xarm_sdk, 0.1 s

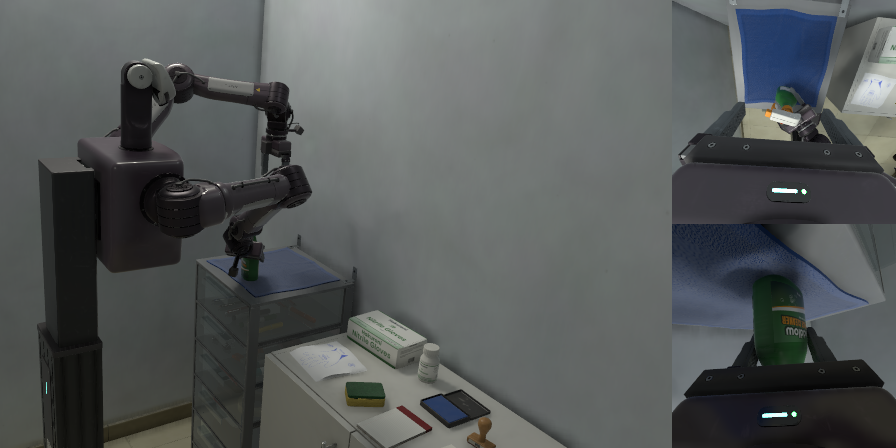R 502 207 151, 58 58 -57, -71 70 0, 62. L 575 218 412, 0 0 -100, 0 -100 0, 110. Camera -463 -1478 916, 58 75 -31, 81 -58 9
right.set_servo_cartesian([502.3, 207.1, 150.6, -179.7, 55.0, -134.2])
right.set_gripper_position(482)
left.set_servo_cartesian([575.2, 217.9, 412.1, 180.0, 0.0, -0.1])
left.set_gripper_position(850)

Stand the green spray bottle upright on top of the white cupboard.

right.set_servo_cartesian([502.2, 207.5, 152.6, -179.8, 55.0, -134.3])
right.set_gripper_position(420)
left.set_servo_cartesian([575.0, 217.9, 412.3, 180.0, 0.0, -0.1])
